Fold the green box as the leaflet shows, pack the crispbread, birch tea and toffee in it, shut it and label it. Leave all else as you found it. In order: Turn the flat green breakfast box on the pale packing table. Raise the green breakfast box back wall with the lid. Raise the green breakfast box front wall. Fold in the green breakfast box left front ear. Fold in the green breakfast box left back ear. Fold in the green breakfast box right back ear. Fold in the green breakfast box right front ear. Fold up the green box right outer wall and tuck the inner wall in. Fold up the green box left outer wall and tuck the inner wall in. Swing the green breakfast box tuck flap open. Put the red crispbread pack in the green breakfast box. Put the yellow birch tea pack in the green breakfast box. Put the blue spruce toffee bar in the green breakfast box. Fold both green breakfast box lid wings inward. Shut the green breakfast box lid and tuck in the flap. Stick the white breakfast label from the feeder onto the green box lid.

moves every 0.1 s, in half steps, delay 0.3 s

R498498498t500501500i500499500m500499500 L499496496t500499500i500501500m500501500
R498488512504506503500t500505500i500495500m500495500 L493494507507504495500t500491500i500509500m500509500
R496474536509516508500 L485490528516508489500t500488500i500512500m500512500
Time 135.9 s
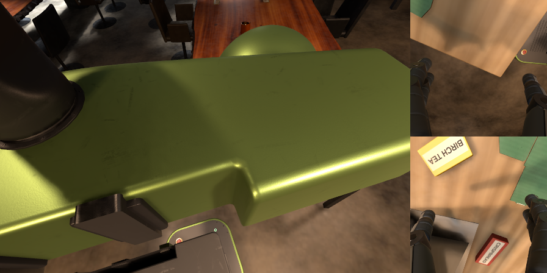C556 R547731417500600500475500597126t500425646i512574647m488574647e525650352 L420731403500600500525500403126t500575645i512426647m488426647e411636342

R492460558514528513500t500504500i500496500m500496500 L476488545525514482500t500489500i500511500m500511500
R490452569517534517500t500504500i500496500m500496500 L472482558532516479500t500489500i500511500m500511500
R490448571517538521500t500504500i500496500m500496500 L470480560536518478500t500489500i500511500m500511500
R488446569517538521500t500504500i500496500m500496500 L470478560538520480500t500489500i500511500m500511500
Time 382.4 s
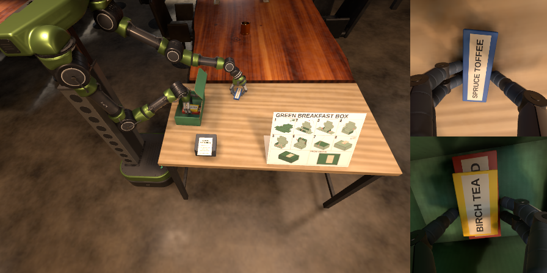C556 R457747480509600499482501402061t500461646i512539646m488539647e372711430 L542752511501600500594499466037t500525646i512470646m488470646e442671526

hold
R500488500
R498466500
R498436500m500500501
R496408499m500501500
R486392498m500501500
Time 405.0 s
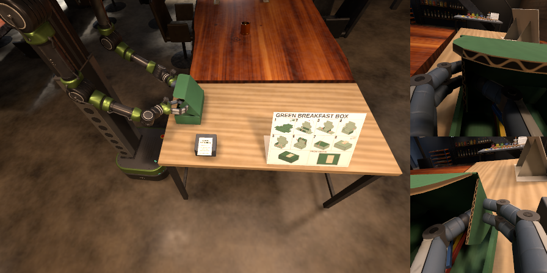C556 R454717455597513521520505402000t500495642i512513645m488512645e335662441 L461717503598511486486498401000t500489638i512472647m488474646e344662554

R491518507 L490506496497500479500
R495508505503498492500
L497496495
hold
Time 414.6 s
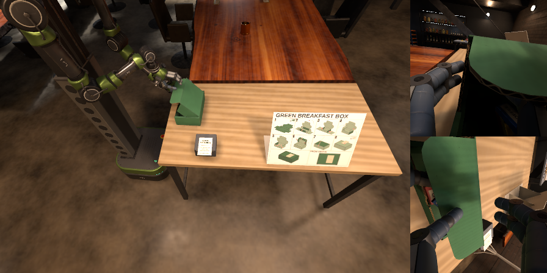C556 R444700484574567491566426492046t500468646i512531646m488530646e342662442 L459720503599491486485497401034t500524645i512474647m488470646e352662551

L500500512
Rt500499500 L500498512
L500498512t500501500
L500500512
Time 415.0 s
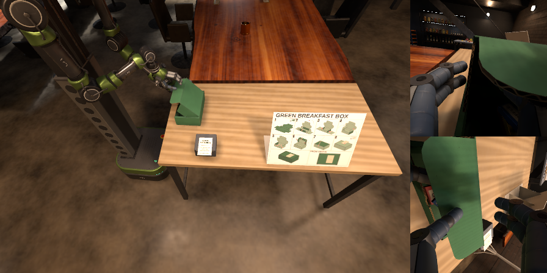C556 R444700484574567491566426492046t500468646i512531646m488530646e342662442 L459720505599491486485497401032t500524645i512476647m488475646e352662551

L490500512
L472500511
L445502511
Rt500499499 L423502513
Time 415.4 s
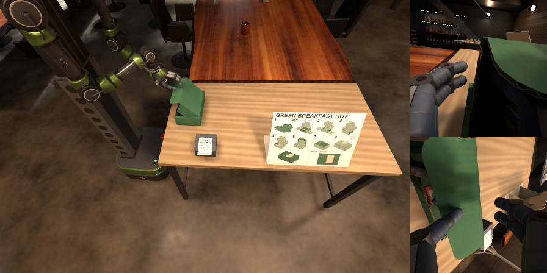C556 R444700484574567491566426492046t500468646i512531646m488530646e342662442 L459720506599491486485497401032t500525645i512476647m488476646e351662551

L421502533
L435500564
Rt500499500 L469500586500500502500
L515498592499498506500
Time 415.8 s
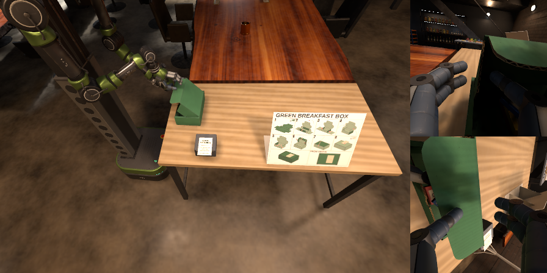C556 R444700484574567491566426492046t500468645i512531646m488530646e342662442 L449721509599491486485497401032t500525645i512476647m488476646e342661554

L561496583500496512500
Rt500499501 L596496571499494518500
L616494558500494522500
L624492547502496525500
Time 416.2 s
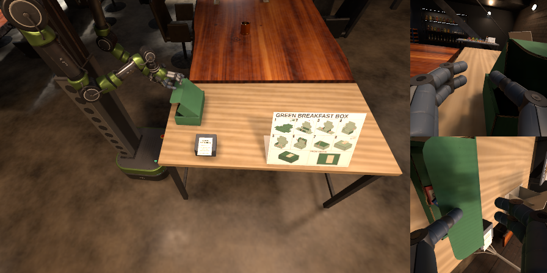C556 R444700484574567491566426492046t500468645i512531646m488530646e342662442 L448721524599494486486497401032t500525645i512476647m488476646e338661550

L625494531504504527500
L622498510505514529500
L610504486507522534500
Rt500500501 L593510465508526538500
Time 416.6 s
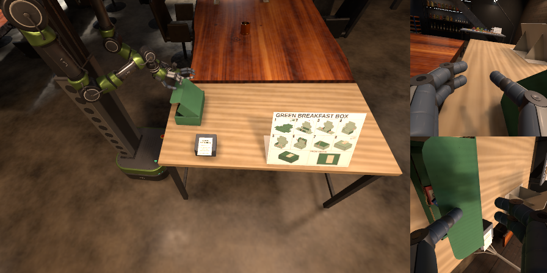C556 R444700484574567491567426492046t500468646i512531646m488530646e342662442 L469720532599508487488496401032t500525645i512476647m488476646e349662549

L576516448508526540500
L561518437506526539500
Rt500500499 L552518432505524541500
Rt500500499 L546518429505520543500
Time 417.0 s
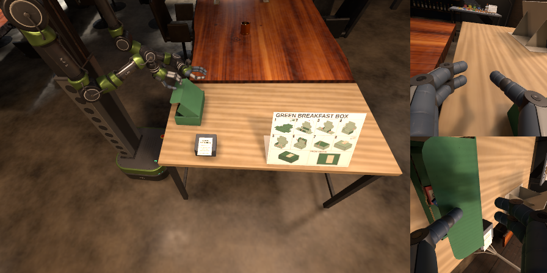C556 R444700484574567490567426492046t500468646i512531646m488530646e342662442 L485722529594525477477496403032t500525645i512476647m488476646e362662550

L541516426505514545500
L537514423504510547500
L532512420506506548500
L524508417508502548500
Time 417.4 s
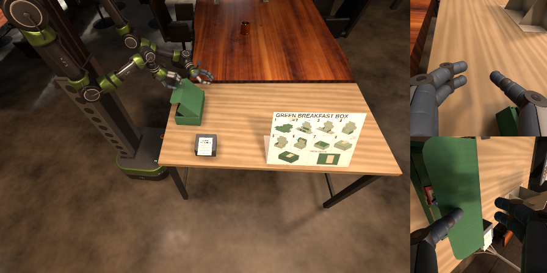C556 R444700484574567490566426492045t500469645i512531646m488530646e342662442 L494726516580550466465491407032t500525645i512476647m488476646e380659550

L515508413510498546500
L503508407512498547500
L490512403517498543500
L475512396521502542500
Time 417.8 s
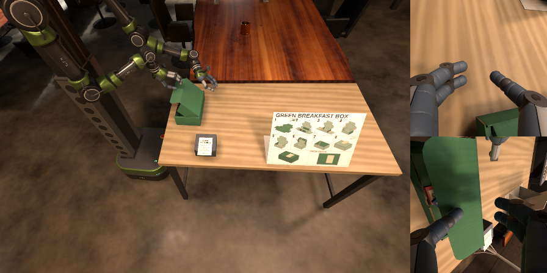C556 R444700484574567490566426492045t500469645i512531646m488530646e342662442 L499729504564569466466486407032t500525645i512476647m488476646e390656547

Rt500498500 L462514398524504538500
L454514401527506535500
Rt500498501 L456512422522504528500
L471504453
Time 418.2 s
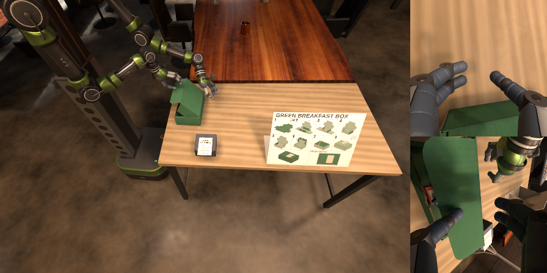C556 R444700484574567490566426492045t500469645i512531646m488530646e342662442 L497732488545586474470487405032t500525645i512476647m488476646e399651539

hold
L494498497
hold
hold
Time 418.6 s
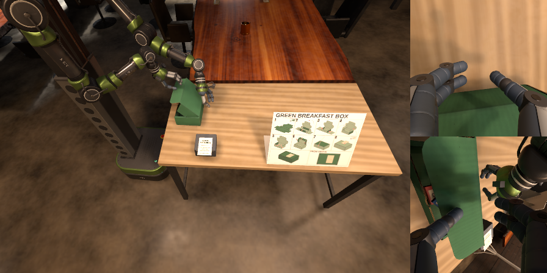C556 R444700484574567491566426492045t500468646i512531646m488530646e342662442 L490734476531594484469494405032t500525645i512476647m488476646e405646530

L494502501501502504500t500497500i500504500m500504500
L488508502505502507500t500496500i500505500
L484510501507500509500t500496500i500505500m500504500
L480512501506500511500t500496500i500505500m500504500
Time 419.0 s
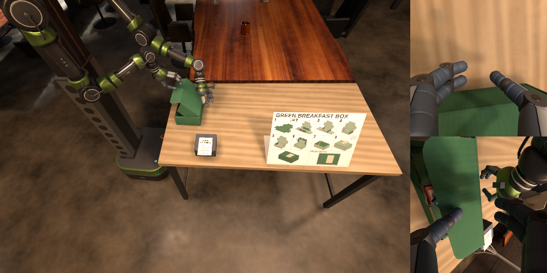C556 R444700484574567490566426492045t500468646i512531646m488530646e342662442 L490734476530594484469494405031t500525645i512476647m488476646e406645530

L482510501504500511500t500496500i500505500m500504500
L482510501504500511500t500496500i500505500m500504500
L480512501505500509500t500496500i500505500m500504500
R498502500t500499499 L480510501507500509500t500496500i500505500m500504500
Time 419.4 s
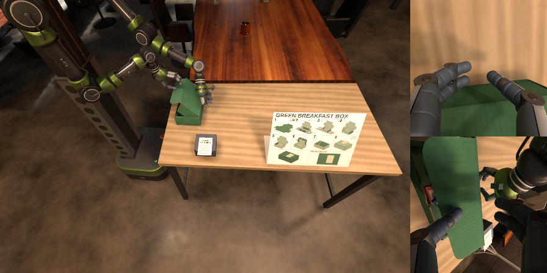C556 R444700484574567491566426492045t500468646i512531646m488530646e342662442 L488736476525596487469495405022t500520645i512482647m488481646e407644529

R498516500500502500500 L480510501506502511500t500496500i500505500m500504500
R496532499 L482508501506502511500t500496500i500505500m500504500
R498544498 Lt500496500i500505500m500504500
R504548499t500497501 L492504501t500496500i500506500m500504500
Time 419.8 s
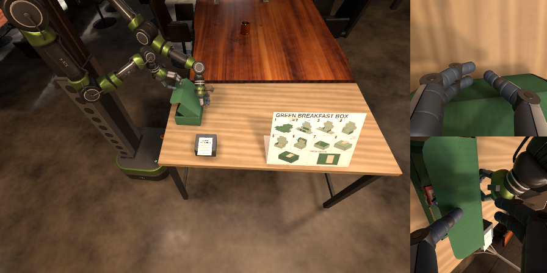C556 R444701484574567490566426492045t500469645i512531646m488530646e342662442 L484739476519598490469496405010t500515645i512488647m488486646e409642527

R515546496502500502500 Lt500496500m500505500
R525540496501500504500 Lt500496500m500505500
R534534493501500506500 Lt500496500m500505500
R537528494501500508500 Lt500498499i500503499m500502499
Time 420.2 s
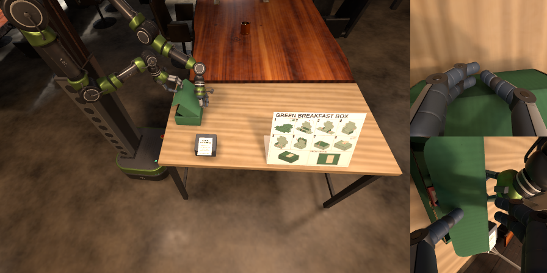C556 R444707484573567490567426491045t500469645i512531646m488530646e342662442 L483740476516598492469497405001t500510645i512494647m488490646e411641526

R529518497t500498501 Lt500490495i500509496m500508496
Lt500482490i500516492m500515493
R506502499 Lt500479487i500517490m500517491
Lt500482489i500516491m500515492
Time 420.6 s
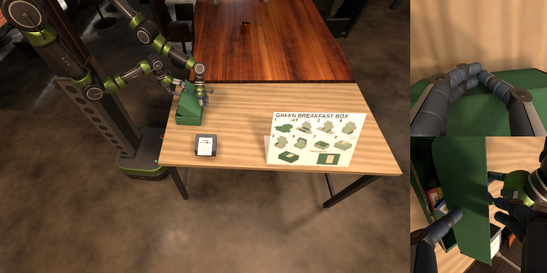C556 R450713483570571490570429490046t500467645i512531646m488530646e347662444 L483740476516598492469497405000t500506644i512497646m488495646e411640526

hold
Rt500501500
R500506500499500504500 Lt500487492i500513493m500512494
R498520500502502514500 Lt500493496i500508496m500507497
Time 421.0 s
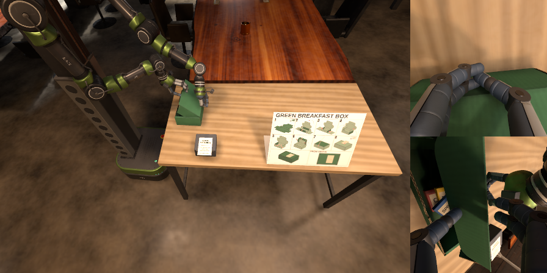C556 R451714483570571491570430490047t500467646i512531646m488530646e348662445 L483740476516598492469497405000t500501642i512499645m488497645e411640526

R498532500504502525500 Lt500499499i500503498m500502499
R498538502505502531500 Lt500504502i500498501m500497501
R494540501505500533500t500501500
R492540501505500533500
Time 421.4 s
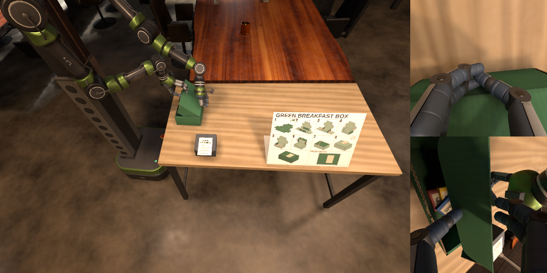C556 R450716483566574490574433490046t500467646i512531646m488530646e349662445 L483740476516598492469497405000t500502642i512499645m488497645e411640526

R486536502505500531500t500503500i500498500m500498500 Lt500502500
R477528504504500527500t500507499i500495500m500495500
R469516505503500519500 Lm500500501
R461506506
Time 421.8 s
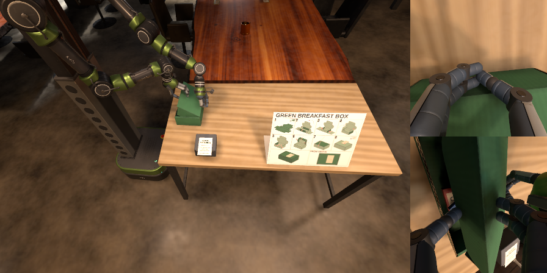C556 R449723483549587493586450488049t500466646i512532646m488532646e358660449 L483740476516598492469497405000t500505643i512497646m488495645e411640526

R456504507i500494499m500493499 Lm500501500
R459512505499500504500t500504499 Lt500500501
R467524505501500506500t500504499i500494499
R475534502500500510500
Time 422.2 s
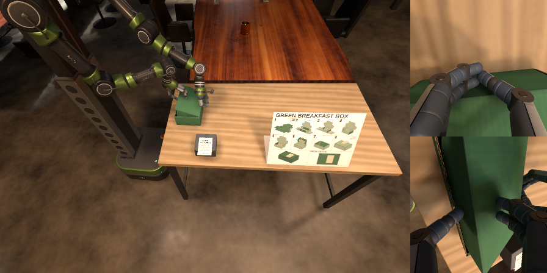C556 R444726484542590494589457487043t500471645i512531647m488532647e357660448 L483740476515598492469497405000t500506643i512497646m488495646e411641526

R482542501502500512500t500502500i500496500 Lt500499500i500501500
R488544502502500512500t500499501i500498500m500497500
R492536501502500511500i500499500m500499500
R496522501t500499500i500498500m500497500 Lt500499500i500502499
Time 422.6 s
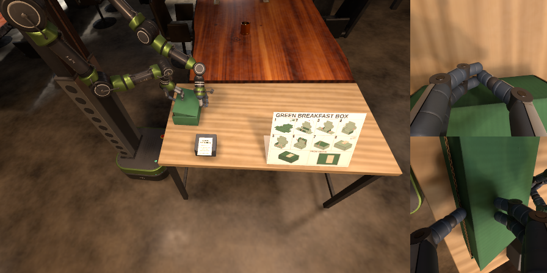C556 R440729484539592494591460487039t500474644i512529646m488529646e356661448 L483740476516598492469497405000t500506644i512497646m488495646e411641526

Rt500497500i500499500m500500499
Ri500501500
Rt500496500m500501500
Ri500501500
